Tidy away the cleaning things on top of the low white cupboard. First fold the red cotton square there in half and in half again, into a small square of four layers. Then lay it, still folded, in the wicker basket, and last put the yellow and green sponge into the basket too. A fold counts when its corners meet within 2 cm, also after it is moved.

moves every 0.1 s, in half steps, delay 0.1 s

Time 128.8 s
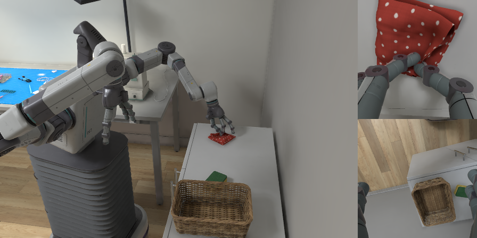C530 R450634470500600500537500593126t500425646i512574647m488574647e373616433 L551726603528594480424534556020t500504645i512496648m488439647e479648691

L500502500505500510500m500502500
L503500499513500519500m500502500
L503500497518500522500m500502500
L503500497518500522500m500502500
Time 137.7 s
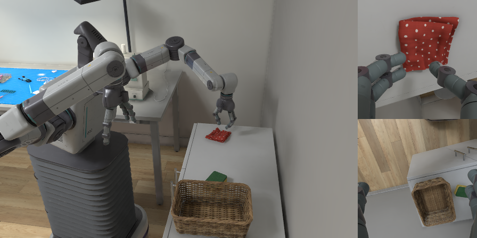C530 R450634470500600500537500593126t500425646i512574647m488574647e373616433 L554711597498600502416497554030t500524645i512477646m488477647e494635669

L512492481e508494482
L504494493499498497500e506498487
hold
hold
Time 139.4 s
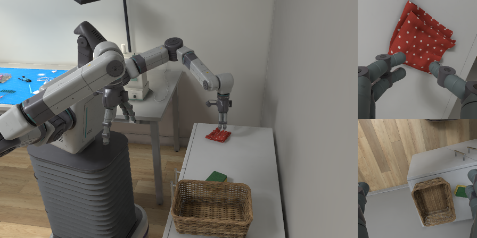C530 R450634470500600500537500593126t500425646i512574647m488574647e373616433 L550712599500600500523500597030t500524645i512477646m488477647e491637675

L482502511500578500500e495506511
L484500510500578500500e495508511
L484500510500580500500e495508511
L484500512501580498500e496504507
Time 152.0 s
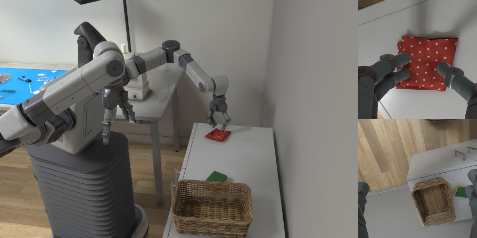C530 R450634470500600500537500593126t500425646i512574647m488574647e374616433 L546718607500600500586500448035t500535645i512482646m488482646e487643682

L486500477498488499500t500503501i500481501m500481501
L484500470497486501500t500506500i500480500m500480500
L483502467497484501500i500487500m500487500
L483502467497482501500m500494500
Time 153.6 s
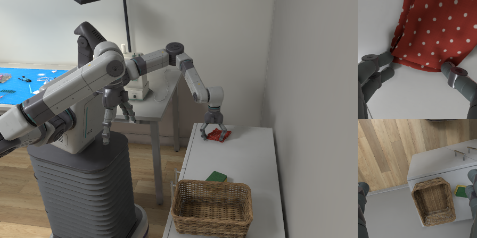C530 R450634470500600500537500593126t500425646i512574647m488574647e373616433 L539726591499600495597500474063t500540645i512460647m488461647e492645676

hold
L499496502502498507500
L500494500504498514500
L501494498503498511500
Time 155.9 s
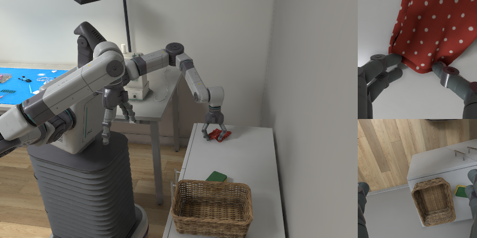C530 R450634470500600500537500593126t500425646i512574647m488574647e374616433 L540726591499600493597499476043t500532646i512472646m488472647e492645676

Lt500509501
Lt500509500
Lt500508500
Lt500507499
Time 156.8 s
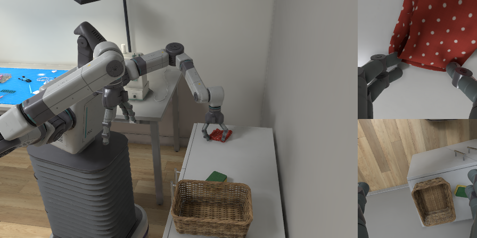C530 R450634470500600500537500593126t500425646i512574647m488574647e374616433 L540726591499600493597499476059t500548646i512472646m488472647e492645676

L498496499
L497490501
L492474506501498498500e497490501
L490460513503496499500e491482510
L502456526504492499500
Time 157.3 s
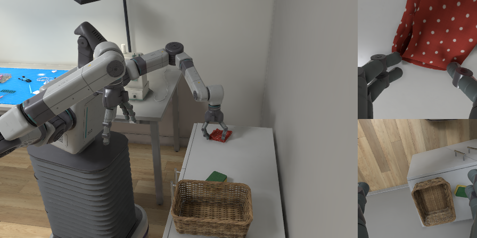C530 R450634470500600500537500593126t500425646i512574647m488574647e373616433 L539721593500600494598499478060t500549646i512472646m488472647e490643677

L520464536508488500500
L530474539508488500500
L520484523
L506492508502498501500
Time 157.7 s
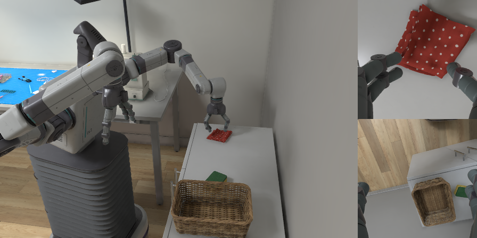C530 R450634470500600500537500593126t500425646i512574647m488574647e373616433 L544717598500600498599500485060t500549646i512472646m488472647e489642679

hold
hold
L497496503498486499500t500498500m500501500
L496498505497468501500t500493500i500504500m500505500
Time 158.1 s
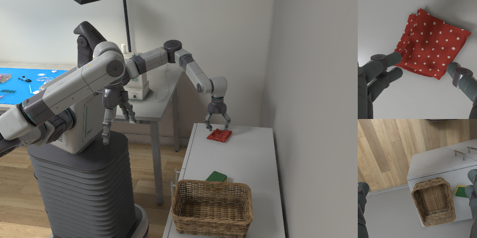C530 R450634470500600500537500593126t500425646i512574647m488574647e373616433 L544716599500600498600500492059t500548646i512472646m488473647e489642679

L494498505497450501500t500488500
L494498506496440501500t500488500i500504500m500503500
L494498506495434503500t500488500i500503500e493500510
L493498508494432505500t500488500e493498508
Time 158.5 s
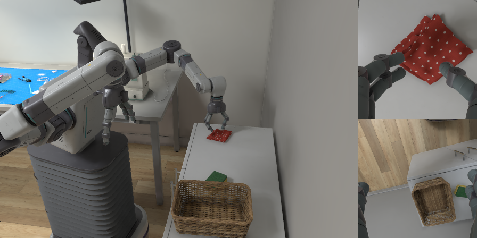C530 R450634470500600500537500593126t500425646i512574647m488574647e373616433 L543717600500600495594502535040t500534646i512476646m488477647e487643681

L494498506494430505500t500498500i500501500m500501500e493498508
L491500508494430505500t500497499i500504500m500504499
L493498508494430506500t500497500i500500501m500501500
L494496506494430506500t500495500m500499500
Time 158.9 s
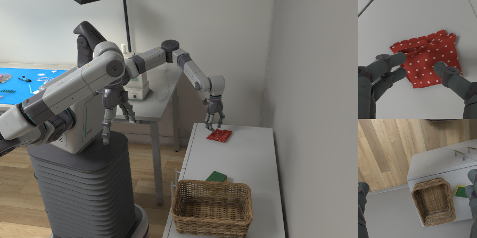C530 R450634470500600500537500593126t500425646i512574647m488574647e373616433 L542717601500600491570507571034t500529645i512478646m488479646e485643684

L494498506496428507500t500495500i500499500
L491500508496430507500t500498499i500501499m500501499e493502508
L493498508495434509500t500498500i500500499m500499500e494496506
L494498506495440509500i500499500
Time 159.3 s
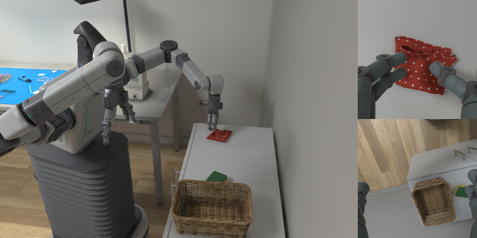C530 R450634470500600500537500593126t500425646i512574647m488574647e373616433 L540717603499599487521513597030t500525645i512478646m488478646e483644687

L496498505496450507500
L495498503496464505500
L497496503497480501500
hold
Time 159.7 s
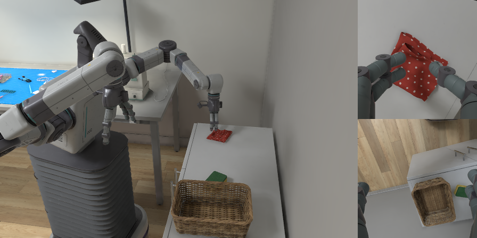C530 R450634470500600500537500593126t500425646i512574647m488574647e373616433 L540717603500599484499516599030t500524646i512477646m488477646e482645688

hold
hold
L496502501494496492500t500498500i500501500m500501500
L494508500489490482500t500496499i500502500m500502500
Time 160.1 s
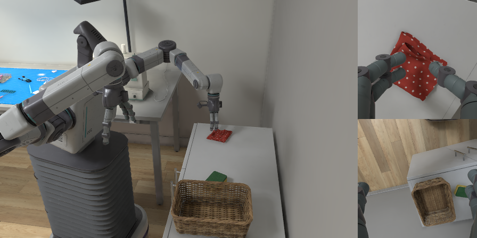C530 R450634470500600500537500593126t500425646i512574647m488574647e373616433 L540718603504598482497518598029t500523645i512477646m488477646e481645690

L491512501484486476500t500498500
L491512501482488476500t500499500i500501500m500501500
L491518501482488478500t500496499i500503499m500503499
L494520498485488481500t500499500i500501500m500500501
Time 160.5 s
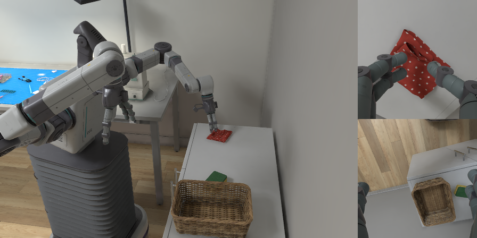C530 R450634471500600500537500593126t500425646i512574647m488574647e373616433 L539721603520594473493529595025t500521645i512479646m488479646e472651697

L497522497490492486500t500497499i500502499m500502499
L499522496498496493500t500500501i500501501m500501501
L499514496509498499500t500499500i500501500m500502500
L499506496518498502500t500496499i500503499m500503499
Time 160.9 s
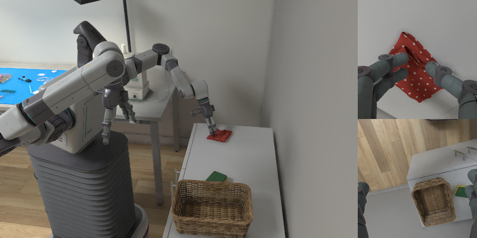C530 R450634471500600500537500593126t500425646i512574647m488574647e373616433 L539725602527592472491531595021t500519645i512481646m488480647e471652698

L499504496524496503500t500499500i500501500m500501500
L499502496524496503500t500497499i500503499m500503499e543480463
L499500497516498501500
Lt500499500i500502500
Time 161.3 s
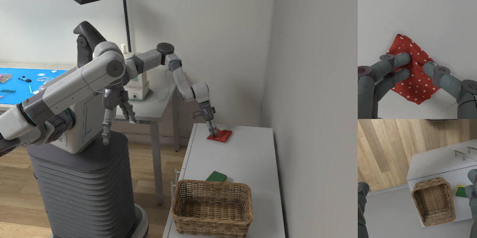C530 R450634470500600500537500593126t500425646i512574647m488574647e374616433 L539726602526596487488516598016t500516644i512483645m488483646e478649692

Li500500501
Lt500502501m500499501
Lt500505500i500495501
Lt500503499i500496500
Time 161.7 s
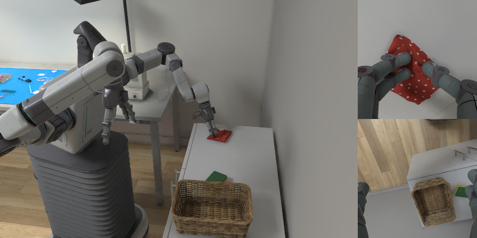C530 R450634470500600500537500593126t500425646i512574647m488574647e373616433 L539726602526596488488516598017t500516644i512483646m488483646e478649692

Lt500503499
Lt500504499i500496500
Lt500503500i500496500
Li500495500
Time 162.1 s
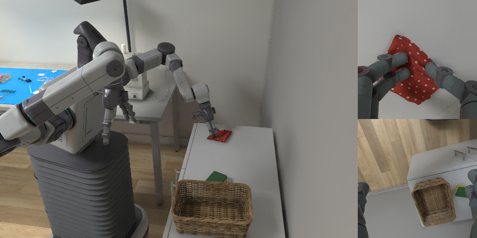C530 R450634470500600500537500593126t500425646i512574647m488574647e373616433 L539726602526596488488516598024t500520643i512477646m488482646e478649692

Lt500500502i500495500
Lt500499502i500495500
Lt500498502i500495500
Li500495500
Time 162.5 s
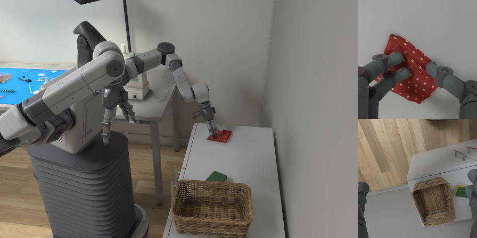C530 R450634470500600500537500593126t500425646i512574647m488574647e373616433 L539726602526596488488516598025t500519644i512472646m488482646e478649692

Li500495500
Lt500501500
Lt500502499
L498498499499502502500t500503499
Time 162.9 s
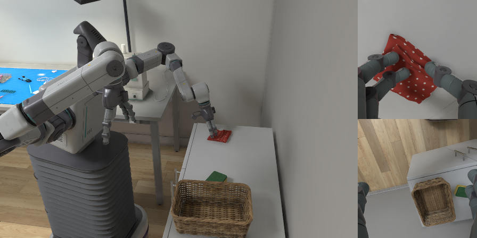C530 R450634470500600500537500593126t500425646i512574647m488574647e373616433 L539726602526596488488516598027t500519644i512468646m488482646e478649692

L496486499501510504500t500503499
L496474499505518506500t500503499
L497474497507530511500t500501500
L495486496508530513500t500501501
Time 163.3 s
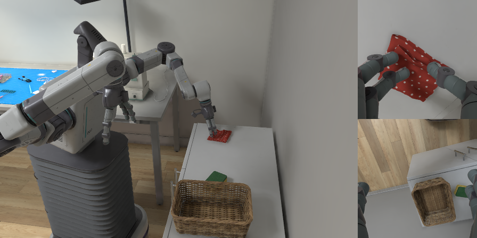C530 R450634470500600500537500593126t500425646i512574647m488574647e373616433 L539723601520597487500513599030t500522643i512467646m488482646e479648691

Lt500500502
L498496499501506503500
Lt500500501
hold
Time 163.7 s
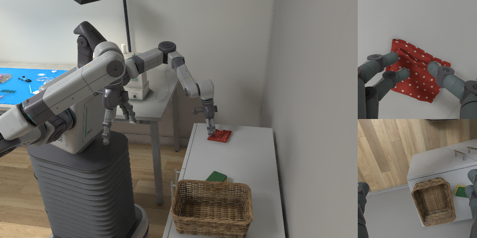C530 R450634470500600500537500593126t500425646i512574647m488574647e373616433 L538722601515598488508511599030t500522645i512467646m488482646e480647690

hold
L496498499503510503500
L495498496506524508500
L495498494508532513500
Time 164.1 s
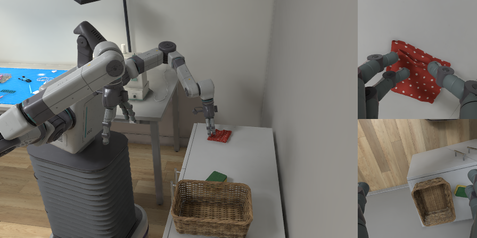C530 R450634470500600500537500593126t500425646i512574647m488574647e373616433 L538722601511599489515509598031t500522645i512467646m488482646e482646689

L495500494508532515500
L493504496508532515500
L493508496507532513500
L497514497507522511500
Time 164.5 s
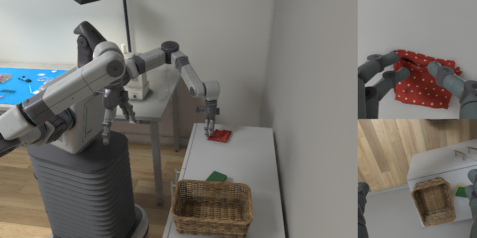C530 R450634470500600500537500593126t500425646i512574647m488574647e373616433 L537724600498600494539506592031t500522645i512467646m488482646e486645684

L499518497506510506500
L498514499
L499504502502500501500
hold
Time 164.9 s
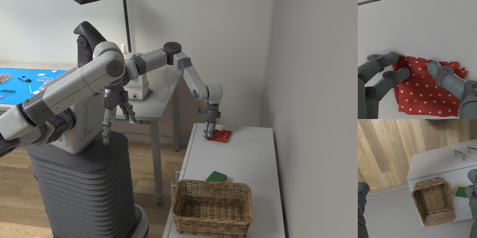C530 R450634470500600500537500593126t500425646i512574647m488574647e373616433 L537726599496600497541505591030t500522645i512467646m488482646e488645681

hold
Lm500496500
hold
Lm500496500
Lm500495500
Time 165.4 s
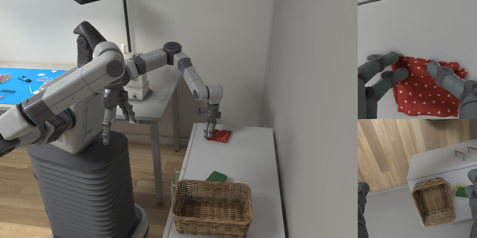C530 R450634470500600500537500593126t500425646i512574647m488574647e373616433 L537726599496600497541504591031t500521645i512467646m488480646e488645681

Lm500495500
Lm500495500
Lm500495500
Lm500495501
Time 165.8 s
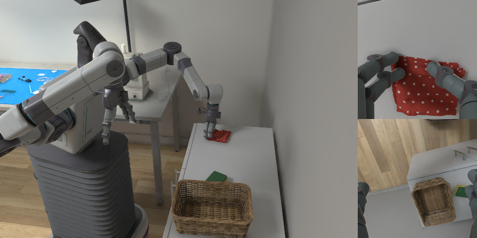C530 R450634470500600500537500593126t500425646i512574647m488574647e373616433 L537726599496600497541504591034t500521645i512467646m488474646e488645681

Lm500494501
Lm500494500
Lm500495500
Lm500495500
Lm500495500
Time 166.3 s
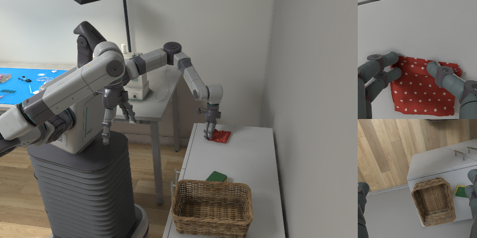C530 R450634470500600500537500593126t500425646i512574647m488574647e373616433 L537726599496600497541504591036t500521645i512467646m488470646e488645681

hold
hold
hold
Lm500493501
hold
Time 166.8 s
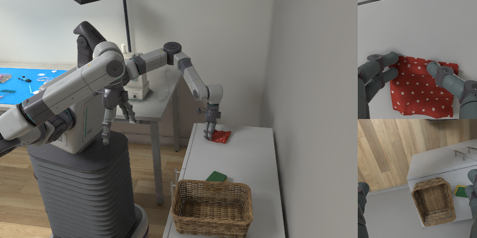C530 R450634470500600500537500593126t500425646i512574647m488574647e373616433 L537726599496600497541504591038t500521645i512467646m488466646e488645681

Lm500493500
Lm500494500
Lm500494500
Lm500495500
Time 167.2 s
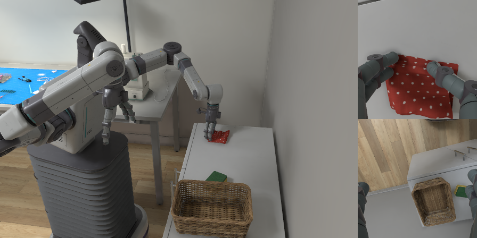C530 R450634470500600500537500593126t500425646i512574647m488574647e373616433 L537726599496600497541504591042t500521645i512467646m488457647e488645681

hold
hold
hold
hold
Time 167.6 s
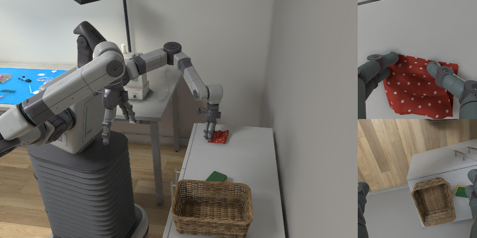C530 R450634470500600500537500593126t500425646i512574647m488574647e373616433 L537726599496600497541504591043t500521645i512467646m488455647e488645681

L497498501
L496484499e501492498
L495468496e501486496
L495456496e498482499
L495456496
